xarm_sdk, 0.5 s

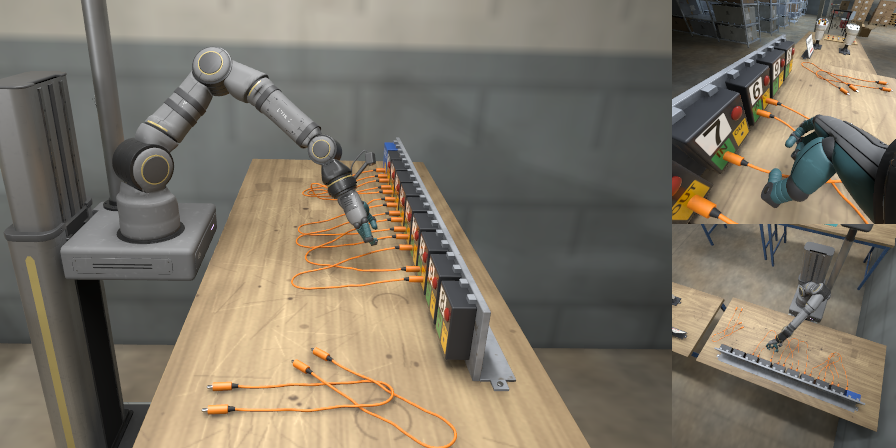R 573 -87 937, 58 16 -80, -5 -97 -24, 22, tips 14 15 90, 13 63 92, 5 37 63. Base. Camera 444 -1140 1422, 3 92 -40, 100 -3 3
arm.set_servo_cartesian([572.7, -86.9, 936.6, -163.4, -33.8, -12.4])
arm.set_gripper_position(236)
arm.move_thumb(13.8, 15.2, 90.3)
arm.move_index(13.5, 63.5, 91.7)
arm.move_middle(5.4, 36.8, 62.6)
base.move(0.0, 0.0, 0.0)

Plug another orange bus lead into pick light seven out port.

arm.set_servo_cartesian([572.5, -89.2, 936.4, -163.2, -33.8, -12.5])
arm.set_gripper_position(233)
arm.move_thumb(13.7, 14.9, 91.0)
arm.move_index(13.3, 63.2, 91.6)
arm.move_middle(5.4, 36.9, 62.7)
base.move(0.0, -111.3, 0.1)
